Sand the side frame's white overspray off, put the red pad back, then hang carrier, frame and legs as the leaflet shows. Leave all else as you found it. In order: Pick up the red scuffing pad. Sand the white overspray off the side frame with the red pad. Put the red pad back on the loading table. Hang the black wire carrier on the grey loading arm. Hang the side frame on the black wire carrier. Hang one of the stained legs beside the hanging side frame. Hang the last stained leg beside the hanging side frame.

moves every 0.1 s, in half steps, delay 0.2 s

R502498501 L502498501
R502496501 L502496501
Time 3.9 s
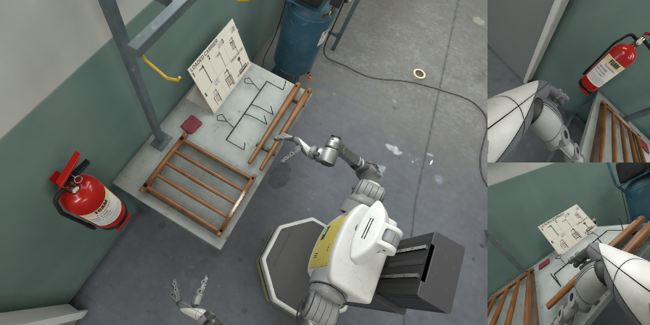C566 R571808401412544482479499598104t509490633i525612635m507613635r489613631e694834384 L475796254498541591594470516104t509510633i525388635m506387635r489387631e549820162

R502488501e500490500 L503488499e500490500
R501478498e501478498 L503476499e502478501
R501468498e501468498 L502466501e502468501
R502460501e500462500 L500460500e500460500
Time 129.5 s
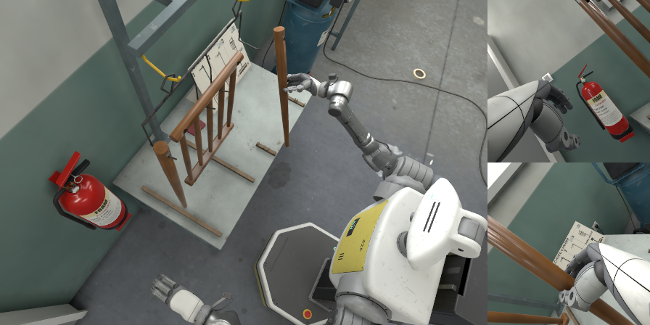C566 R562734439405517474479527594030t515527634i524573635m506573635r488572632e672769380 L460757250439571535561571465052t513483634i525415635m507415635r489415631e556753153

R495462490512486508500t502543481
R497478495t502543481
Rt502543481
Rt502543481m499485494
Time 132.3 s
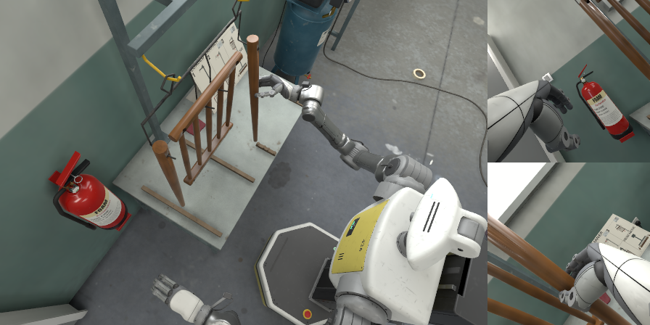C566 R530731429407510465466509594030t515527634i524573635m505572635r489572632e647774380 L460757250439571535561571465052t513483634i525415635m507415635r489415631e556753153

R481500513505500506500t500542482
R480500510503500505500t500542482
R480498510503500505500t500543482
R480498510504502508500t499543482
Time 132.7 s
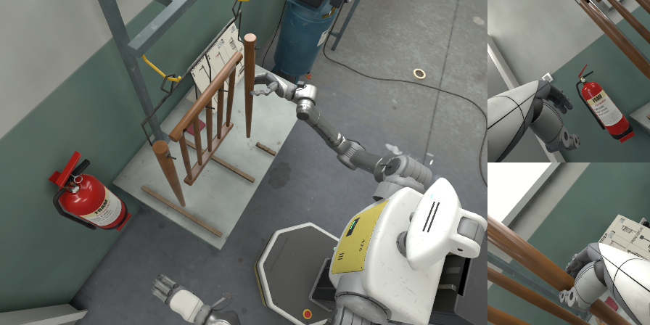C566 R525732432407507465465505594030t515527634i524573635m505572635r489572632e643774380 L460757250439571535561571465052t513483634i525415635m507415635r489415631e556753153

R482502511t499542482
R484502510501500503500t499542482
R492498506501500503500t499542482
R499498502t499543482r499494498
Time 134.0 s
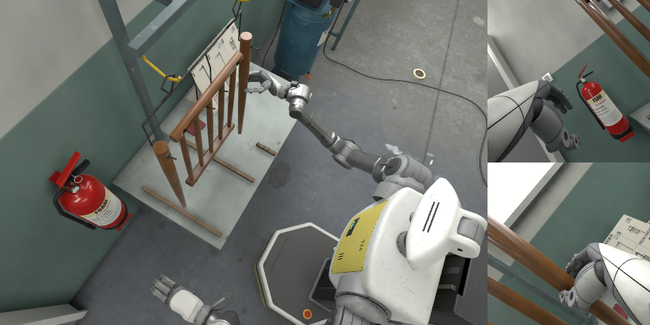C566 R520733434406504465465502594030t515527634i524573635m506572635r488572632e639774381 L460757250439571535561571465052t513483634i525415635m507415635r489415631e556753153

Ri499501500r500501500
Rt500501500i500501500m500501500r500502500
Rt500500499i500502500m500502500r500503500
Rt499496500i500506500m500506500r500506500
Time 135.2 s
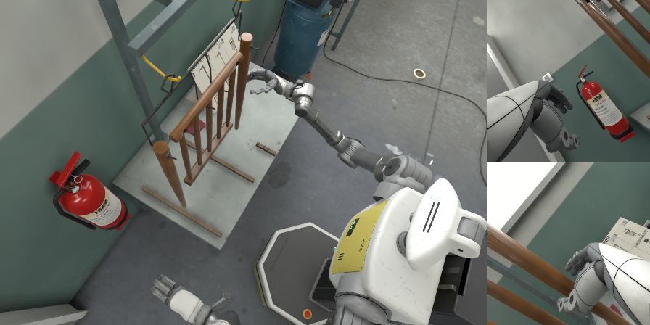C566 R529732437406504465465502594055t513515634i525586635m506586635r488586632e649772383 L460757250439571535561571465052t513483634i525415635m507415635r489415631e556753153

R574518525517506486500e577478509
R566524523522508482500e565482501
R559528520525510481500e554486496
R557530520526510479500e549490492
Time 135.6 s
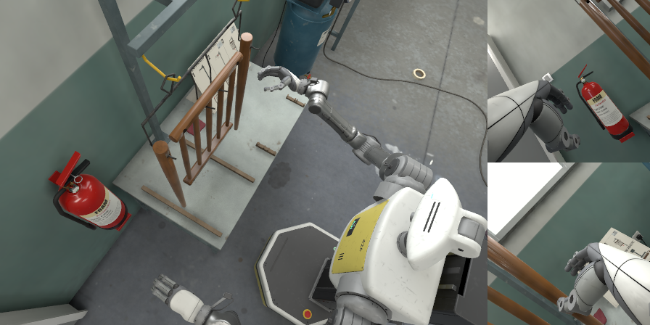C566 R545735443406514470469496595054t513516634i525586635m506586635r489586632e665767385 L460757250439571535561571465052t513483634i525415635m507415635r489415631e556753153

R555530517526510479500e543492488
R553528517525510481500e540494487
R552526516522510482500
R542522513517508485500
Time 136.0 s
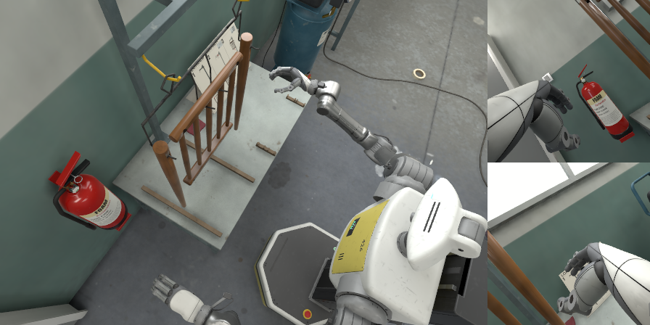C566 R557743448408533481474482595054t513516634i525586635m506586635r489586632e676765382 L460757250439571535561571465052t513483634i525415635m507415635r489415631e556753153

R529516509514506490500
R517508505508502494500
R508504502503500497500
hold
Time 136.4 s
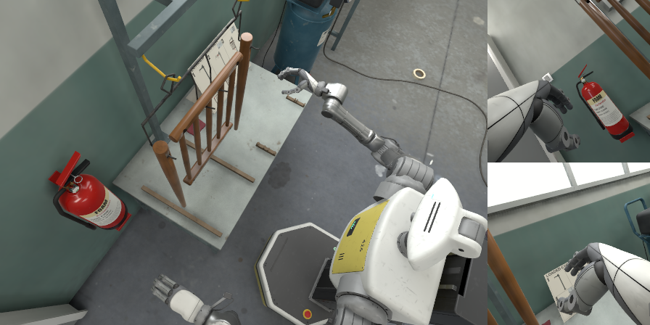C566 R565748451411544491477473593054t513516634i525586635m506586635r489586632e680765380 L460757250439571535561571465052t513483634i525415635m507415635r489415631e556753153

R501498498
hold
hold
hold
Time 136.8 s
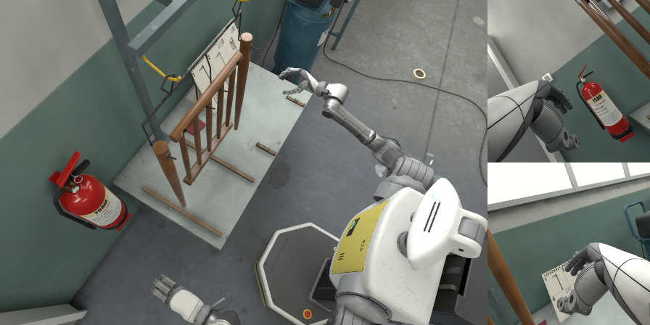C566 R565748452411545491477472593054t513516634i525586635m506586635r489586632e681765380 L460757250439571535561571465052t513483634i525415635m507415635r489415631e556753153

hold
hold
hold
hold
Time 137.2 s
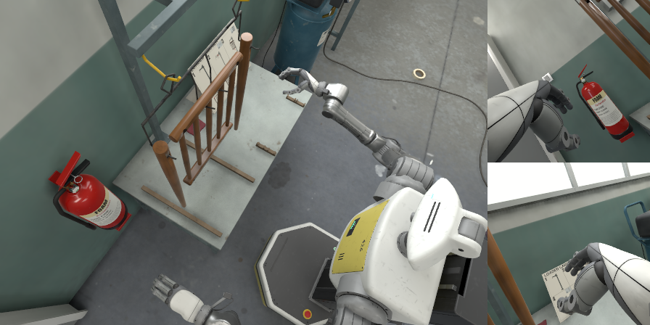C566 R565748452411545491477472593054t513516634i525586635m506586635r489586632e681765380 L460757250439571535561571465052t513483634i525415635m507415635r489415631e556753153

hold
hold
hold
hold
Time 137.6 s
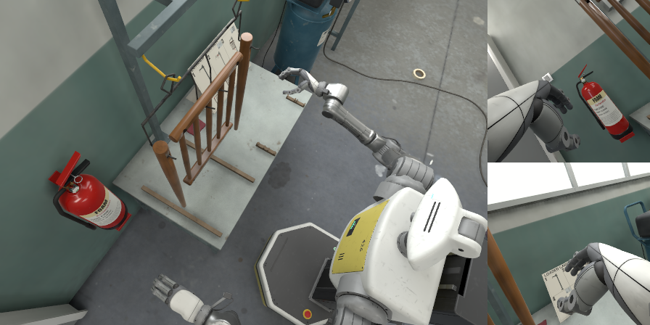C566 R565748452411545491477472593054t513516634i525586635m506586635r489586632e681765380 L460757250439571535561571465052t513483634i525415635m507415635r489415631e556753153

done
